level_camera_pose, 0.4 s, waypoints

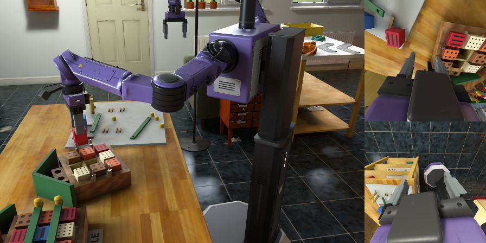R -36 318 1753, 0 100 0, 94 0 35, 94. L -344 474 975, 0 100 -1, 48 0 -88, 51. Base. Camera 596, 0 42 91, 100 0 0
R491579688500600500594500535094 L414618494500600499548500412051 B500500500

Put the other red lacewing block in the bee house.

R491580688500600500594500535094 L407622517500600500547500411051
